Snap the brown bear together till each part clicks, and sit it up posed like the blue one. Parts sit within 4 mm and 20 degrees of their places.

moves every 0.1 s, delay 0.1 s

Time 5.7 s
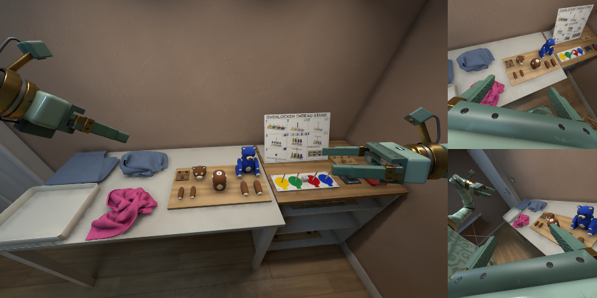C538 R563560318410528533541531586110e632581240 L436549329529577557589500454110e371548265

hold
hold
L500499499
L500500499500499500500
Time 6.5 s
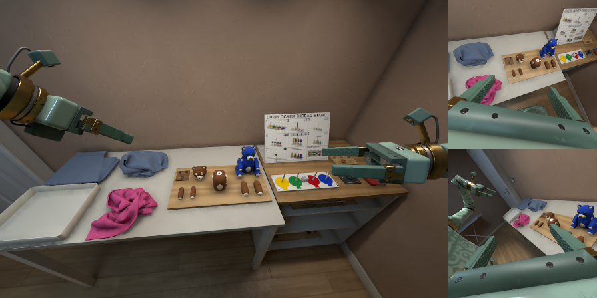C538 R563560318410528533541532585110e632580240 L436552330529579554592493462110e371548266

L503540507482473485500e500501500
L503547506480468484500e501505502
L502553504478464484500e502506503
L501559500477461484500e502507502
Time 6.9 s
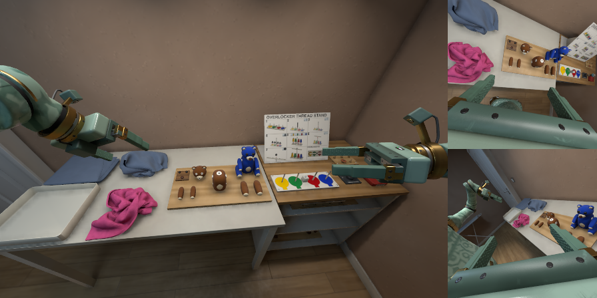C538 R563560318410528533541532585110e632580240 L438570333527586544594467507110e371549266

L499561496477459486500e501506501
L498563492477458488500e502507502
L497560489479459491500e502507502
L496557485481461493500e502508501
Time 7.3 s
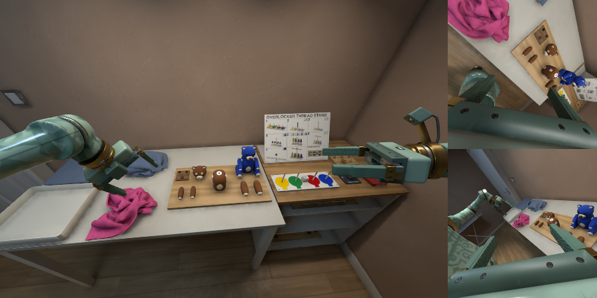C538 R563560318410528533541531585110e632580240 L437596331523593528563464568110e372553267

L494553483483464495500e501506500
L494544483486469497500e501503501
L494535484488475498500
L496525487491481499500
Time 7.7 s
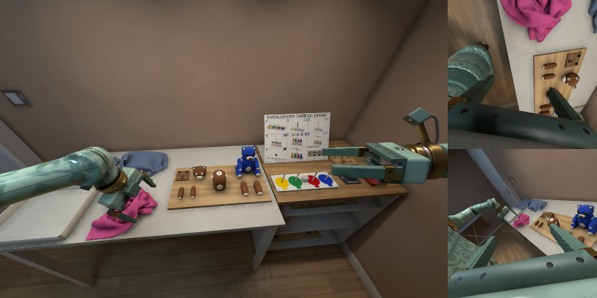C538 R563560318410528533541532585110e632580240 L435618325518597516519480596110e373555267

L497515492495488500500
L498507496
hold
L500500500500500500500
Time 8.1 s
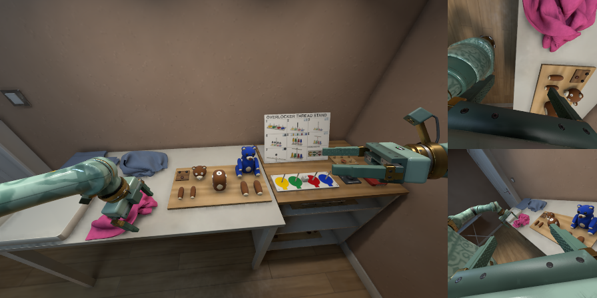C538 R563560318410528533541531585110e632580240 L434624322516598513505486599110e373557267

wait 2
R499499500
R498498501501500502500 L500499499
R495495503501501505500e498503501
R493493506502501508500e497504502
